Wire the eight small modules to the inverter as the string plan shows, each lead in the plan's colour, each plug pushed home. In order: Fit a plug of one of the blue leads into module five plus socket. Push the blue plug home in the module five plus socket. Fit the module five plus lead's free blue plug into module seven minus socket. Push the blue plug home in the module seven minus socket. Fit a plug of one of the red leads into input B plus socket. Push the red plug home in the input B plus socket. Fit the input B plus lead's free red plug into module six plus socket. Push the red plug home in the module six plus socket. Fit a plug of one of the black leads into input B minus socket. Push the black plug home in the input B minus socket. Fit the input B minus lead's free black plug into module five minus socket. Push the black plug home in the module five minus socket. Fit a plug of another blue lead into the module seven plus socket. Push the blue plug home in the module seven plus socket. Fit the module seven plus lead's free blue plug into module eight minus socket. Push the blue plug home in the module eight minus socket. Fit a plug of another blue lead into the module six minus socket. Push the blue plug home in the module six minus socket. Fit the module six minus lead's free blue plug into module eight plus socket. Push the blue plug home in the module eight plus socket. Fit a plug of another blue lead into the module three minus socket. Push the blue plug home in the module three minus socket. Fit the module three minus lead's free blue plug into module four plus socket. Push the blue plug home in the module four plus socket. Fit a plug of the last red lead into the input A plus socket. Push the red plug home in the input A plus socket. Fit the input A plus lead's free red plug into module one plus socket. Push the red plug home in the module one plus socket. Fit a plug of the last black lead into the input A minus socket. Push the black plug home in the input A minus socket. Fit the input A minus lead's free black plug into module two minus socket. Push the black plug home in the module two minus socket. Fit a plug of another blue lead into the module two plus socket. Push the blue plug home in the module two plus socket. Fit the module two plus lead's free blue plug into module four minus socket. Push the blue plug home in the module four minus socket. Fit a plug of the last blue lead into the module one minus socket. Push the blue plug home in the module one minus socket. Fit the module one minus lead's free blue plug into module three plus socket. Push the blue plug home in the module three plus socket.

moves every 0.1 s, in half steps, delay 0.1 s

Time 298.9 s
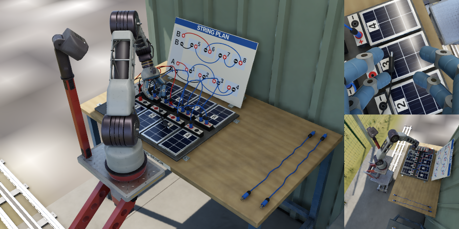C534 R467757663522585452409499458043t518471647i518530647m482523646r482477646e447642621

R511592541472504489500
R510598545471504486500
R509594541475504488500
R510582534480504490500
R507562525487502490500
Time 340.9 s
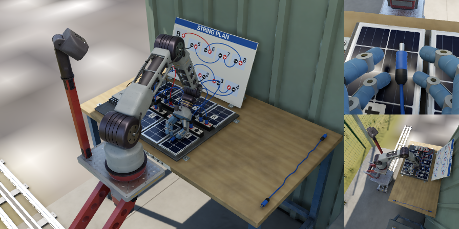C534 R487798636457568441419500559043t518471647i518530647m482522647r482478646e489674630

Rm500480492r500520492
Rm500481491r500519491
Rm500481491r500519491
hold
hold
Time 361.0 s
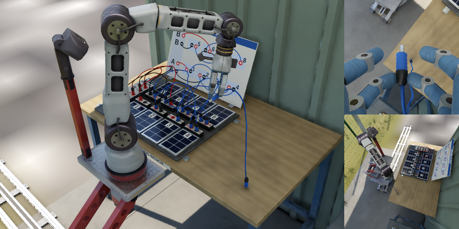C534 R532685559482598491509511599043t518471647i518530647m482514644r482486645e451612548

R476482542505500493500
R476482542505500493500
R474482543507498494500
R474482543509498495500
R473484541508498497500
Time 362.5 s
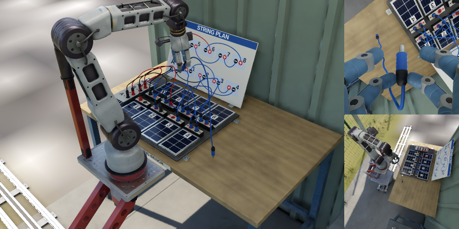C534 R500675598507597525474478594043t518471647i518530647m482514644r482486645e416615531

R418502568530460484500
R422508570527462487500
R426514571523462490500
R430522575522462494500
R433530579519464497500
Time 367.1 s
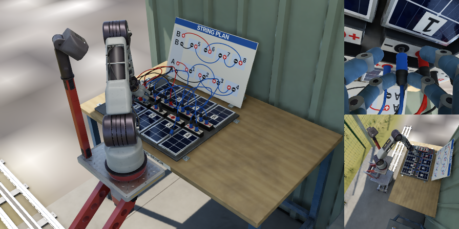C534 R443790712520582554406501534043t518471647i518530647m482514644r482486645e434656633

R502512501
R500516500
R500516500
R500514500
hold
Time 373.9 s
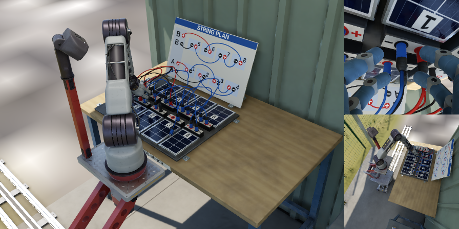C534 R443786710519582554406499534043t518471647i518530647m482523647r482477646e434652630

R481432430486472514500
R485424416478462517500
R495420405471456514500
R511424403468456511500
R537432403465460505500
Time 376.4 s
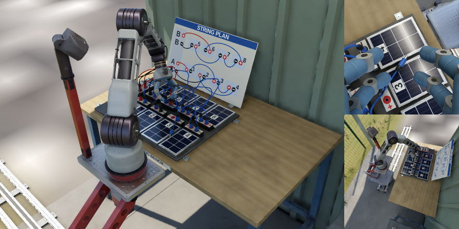C534 R482753652515584448405498470043t518471647i518530647m482523647r482477646e456638615

R527592545479548498500
R524596538479546498500
R519596527477544497500
R511584515478536500500
R505572504480528501500
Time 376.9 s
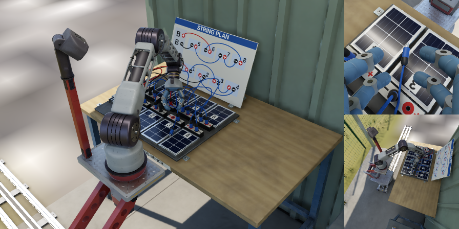C534 R487776662491571431401498511043t518471647i518530647m482523647r482477646e470670636

R500552496485520500500
R498538495489514500500
R497518497496508500500
hold
hold
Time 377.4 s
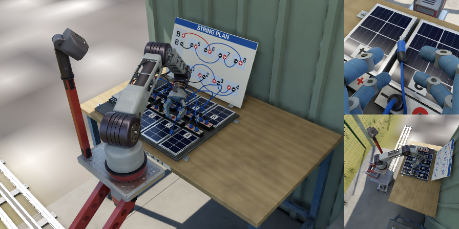C534 R487788662478562425404500528043t518471647i518530647m482523647r482477646e476687642

hold
hold
hold
hold
hold
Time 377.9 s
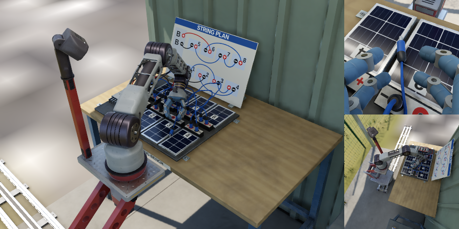C534 R487788662478562425404500528043t518471647i518530647m482523647r482477646e476687642

hold
hold
R501504498
R497518486503498499500
R492532471507496499500
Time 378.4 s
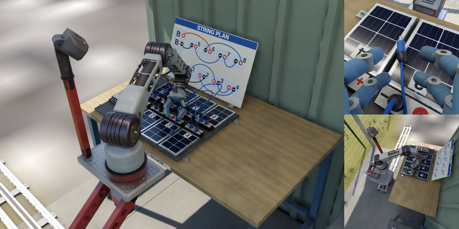C534 R487789662478563425404500528043t518471647i518530647m482523647r482477646e476687642

R488536461509496499500
R487534458507496499500
R488522461
R490512466
R496506479
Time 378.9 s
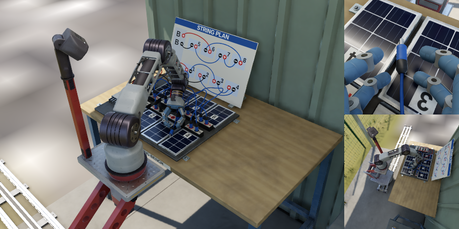C534 R485796653481567428403500526043t518471647i518530647m482523647r482477646e475682640

R497502490500500500500
hold
hold
hold
R499502497
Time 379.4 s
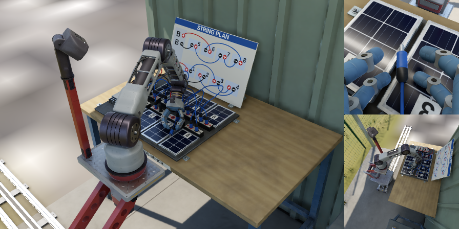C534 R484797650481567428403500526043t518471647i518530647m482523647r482477646e475681639

hold
hold
hold
hold
R498504495
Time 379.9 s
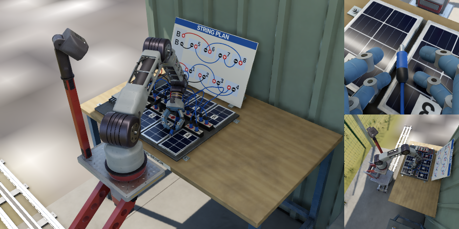C534 R484797650481567428403500526043t518471647i518530647m482523647r482477646e475681639

R497506492
hold
R499504497
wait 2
Rm500491500r500510500
Rm500480493r500520493
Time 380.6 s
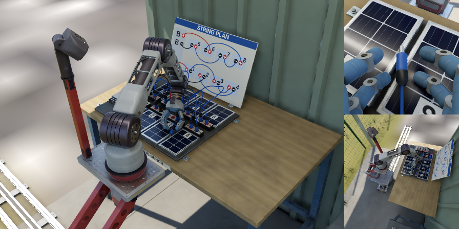C534 R484798649481567428403500526043t518471647i518530647m482523647r482477646e475681639

Rm500480493r500520493
Rm500481491r500519491
Rm500481491r500519491
hold
hold
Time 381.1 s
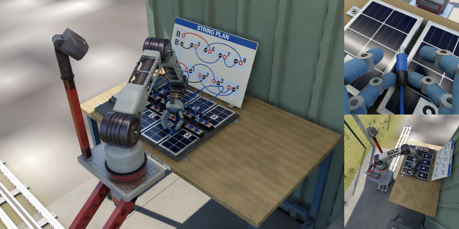C534 R484798649481567428403500526043t518471647i518530647m482515645r482486645e475681639

hold
hold
R500478500506504502500
R500456500514512503500
R503450499526524506500
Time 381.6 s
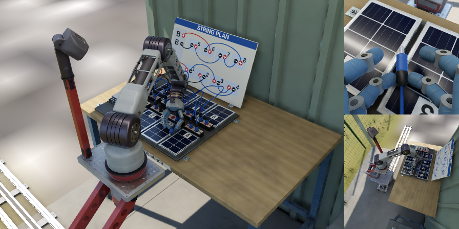C534 R484795650479569430404498528043t518471647i518530647m482514644r482486645e476679639

R502460501536534508500
R499466502545542507500
R497470503547544502500
R496472505546546497500
R494472509544548492500
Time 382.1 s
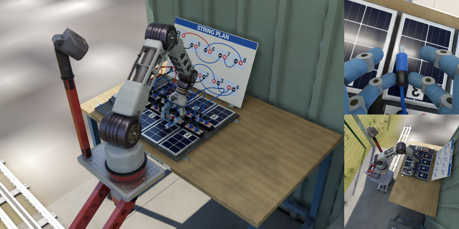C534 R483786651459585468418481554043t518471647i518530647m482514644r482486645e482658624

R493470512542548487500
R491470516541546480500
R489468521537544472500
R488468525534542464500
R487470531531538456500
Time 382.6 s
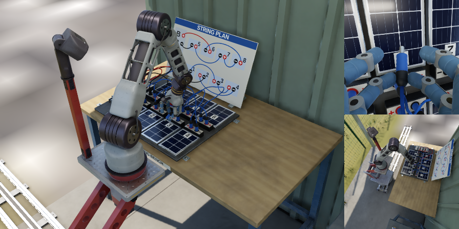C534 R482778657472595516440470574043t518471647i518530647m482514644r482486645e477638607

R491474533526534452500
R493482534517526457500
R494490530508520464500
R497494529504516469500
R496498531504516469500
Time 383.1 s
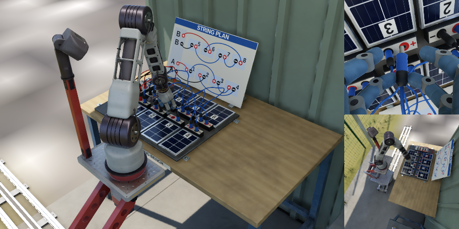C534 R481774665513593533449478583043t518471647i518530647m482514644r482486645e460630603

R494512541499522461500
R491528548494526452500
R494544541490526455500
R499550528492520467500
R505548515495512481500
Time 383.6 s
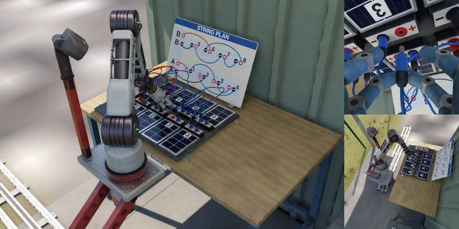C534 R481780673550584523462497593043t518471647i518530647m482514644r482486645e447639618

R504538506
R504522502499502497500
hold
hold
hold
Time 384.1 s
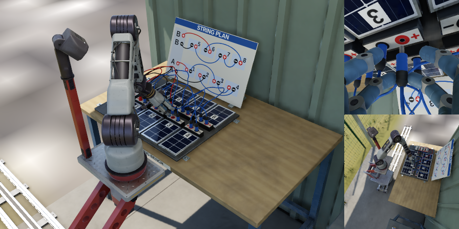C534 R482786674556581519466502594043t518471647i518530647m482514644r482486645e445648626

hold
hold
hold
R500508500501500503500
R500514500
R500516500501500503500
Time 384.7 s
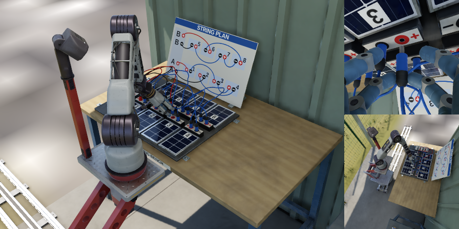C534 R482787675555581519466501594043t518471647i518530647m482514644r482486645e445648626

R499510502
R500508500
R500508500
R500508500
R500506500
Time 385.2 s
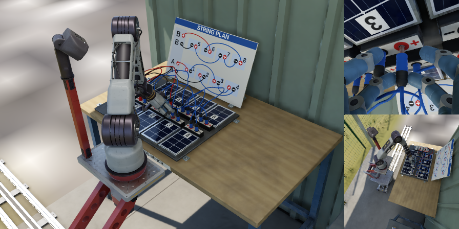C534 R482790675554582520466500594043t518471647i518530647m482514644r482486645e445650628

R500504500
hold
hold
R500506500
R500512500
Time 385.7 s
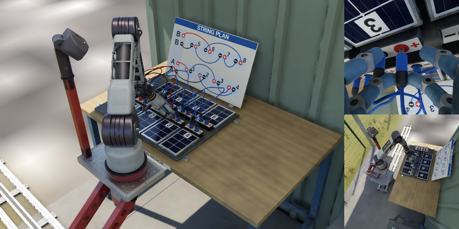C534 R482790675554581520466500594043t518471647i518530647m482514644r482486645e445650629

R500514500
R500516500
hold
hold
hold
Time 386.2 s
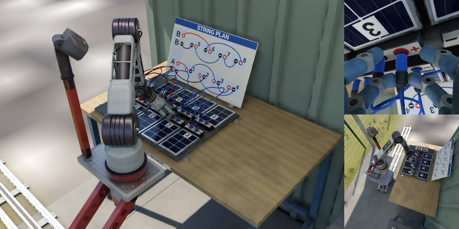C534 R482792675555581520466500594043t518471647i518530647m482514644r482486644e445652630

hold
Rm500511500r500489500
Rm500509498r500491498
hold
Rm500509500r500491500
R500500500m500503503r500497503
Rm500501504r500500504
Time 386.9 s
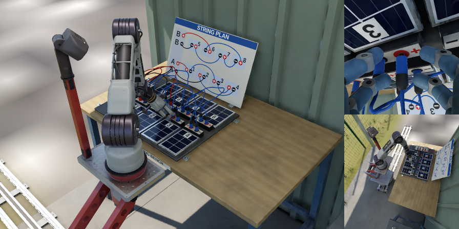C534 R482793675554581520466500594043t518471647i518530647m482523642r482477643e446653630

Rm500498503
hold
hold
Rm500499500
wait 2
R502478501
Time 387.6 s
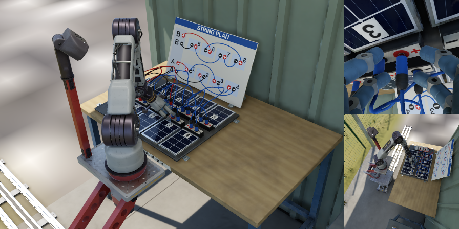C534 R482793675554582520466500594043t518471647i518530647m482523646r482477647e446653630

R502460501
R502466501
R500488500499500502500
R500500500
hold
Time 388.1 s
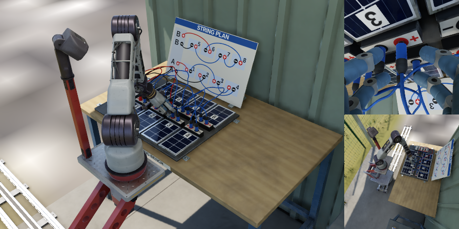C534 R482787675554582520466500594043t518471647i518530647m482523646r482477647e446648627

Rm500491500r500509500
Rm500480493r500520493
Rm500480493r500520493
Rm500481491r500519491
Rm500482490r500518490
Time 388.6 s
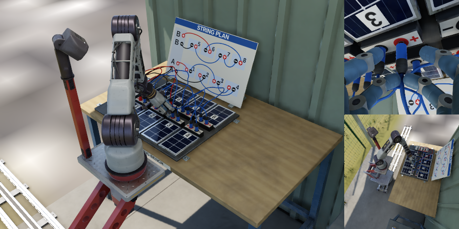C534 R482788675554582520466500594043t518471647i518530647m482509642r482491643e446648627

Rm500482490r500518490
hold
Rm500482490r500518490
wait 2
R500508500
R500516500
R501524498
R503532499
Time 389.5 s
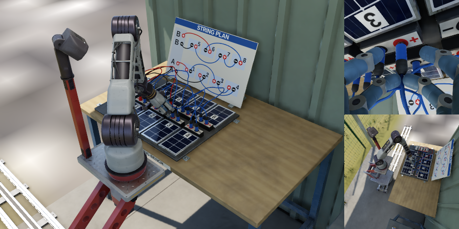C534 R482788675554582520466500594043t518471647i518530647m482508642r482491642e446649627

R503536499499500502500m500482490
R501532498
R501532498
R501528498
R499514497
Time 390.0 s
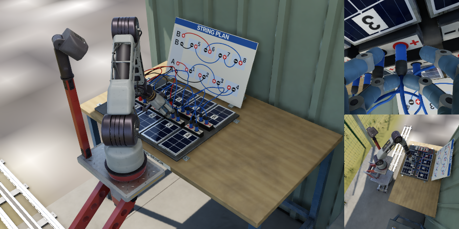C534 R482790675556580521466499594043t518471647i518530647m482509640r482490640e445651629

R499500497
R499496497
hold
Rm500482490
hold
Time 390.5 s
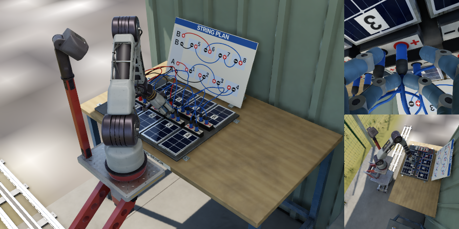C534 R482790675554582520466500594043t518471647i518530647m482509641r482492642e446650628

hold
Rm500502500r500497500
Rm500510499r500490499
Rm500509498r500491498
Rm500514502r500486502
Rm500510505r500490505
Rm500504504r500495504
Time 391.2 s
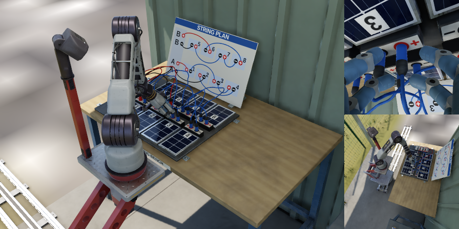C534 R482790675554582520466500594043t518471647i518530647m482520641r482480642e446650628

Rm500501504r500498504
Rr500501502
hold
hold
hold
R500496500508500507500
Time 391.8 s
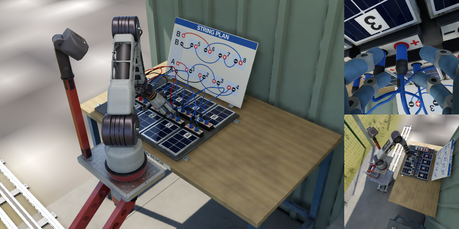C534 R482790675554582520466500594043t518471647i518530647m482523646r482477647e446650628

R499494502516498515500
R498492499520498521500
R495492496520498525500
R494490493518500531500
R493488495514502534500
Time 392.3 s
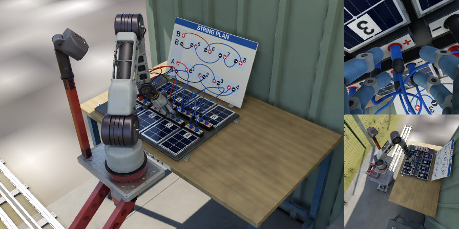C534 R481788675540586532466481592043t518471647i518530647m482523646r482477647e450645624

R495488496512504535500
R496486494505506535500
R498488495499504530500
R494488498494502526500
R492488499490502520500
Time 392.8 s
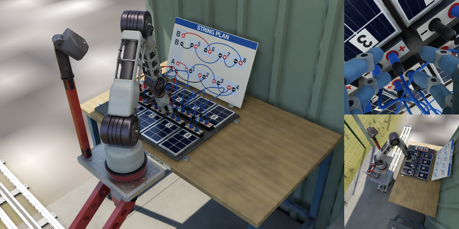C534 R479785674516592536477468592043t518471647i518530647m482523646r482477647e459640616

R496488498487502512500
R496490498486500503500
R496492498483498495500
R493492497481498488500
R493492495480498479500
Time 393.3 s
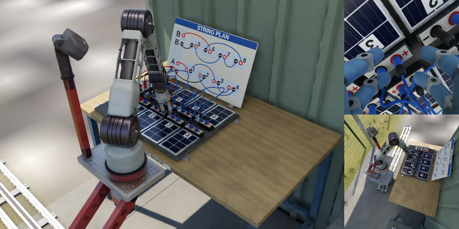C534 R477783673510596525479477595043t518471647i518530647m482523646r482477647e460638614

R493492495481496473500
R491492494484492465500
R490492492488490461500
R488488487494486457500
R488478471494480461500
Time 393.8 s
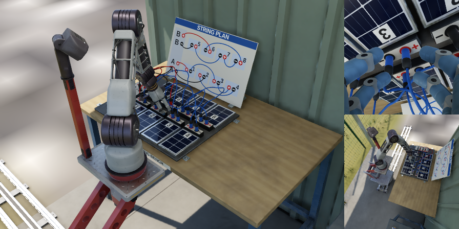C534 R475781671535593513470498595043t518471647i518530647m482523646r482477647e450639617

R486458445489472469500
R489442420479468483500
R497436408473470498500
R509438404471476508500
R518442404473480513500
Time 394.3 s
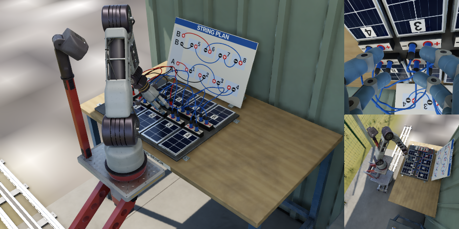C534 R474768653547588511448518583043t518471647i518530647m482523646r482477647e442630606

R530448404476484516500
R545456406482490518500
R557464409485494520500
R565472414487498521500
R573478417492500520500
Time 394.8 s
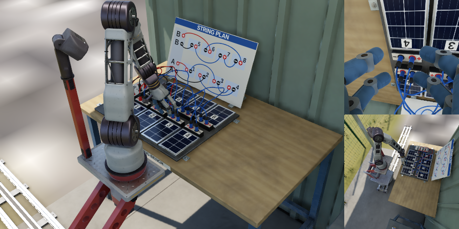C534 R484756629533595501436522574043t518471647i518530647m482523646r482477647e449618581

R576480421496502520500
R576482419501504518500
R574484420504504517500
R574484420507502514500
R573484422511502509500
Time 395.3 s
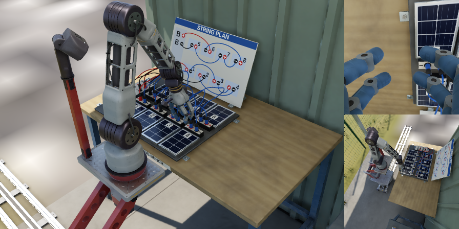C534 R503752609516599501435510575043t518471647i518530647m482523646r482477647e455614565

R567486426511502505500
R557490435510500502500
R546492450508500501500
R534494464505500498500
R520496478503500497500
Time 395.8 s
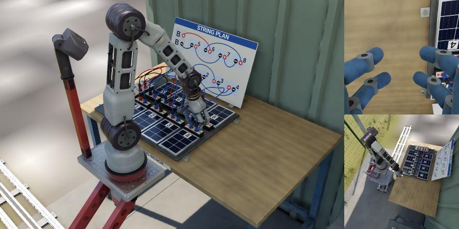C534 R518748592512599511436500577043t518471647i518530647m482523646r482477647e457613557

hold
hold
hold
R500500500
hold
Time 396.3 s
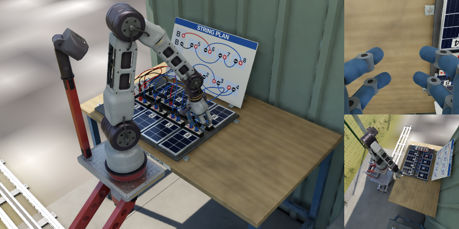C534 R519748591514598512436500577043t518471647i518530647m482523646r482477647e457613555

hold
hold
hold
hold
hold
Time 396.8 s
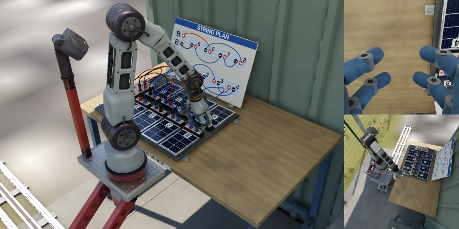C534 R519748591514598511436500577043t518471647i518530647m482523646r482477647e457613555

hold
hold
hold
hold
hold
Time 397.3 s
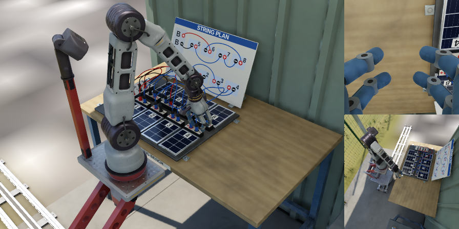C534 R519748591514598511436500577043t518471647i518530647m482523646r482477647e457613555

done
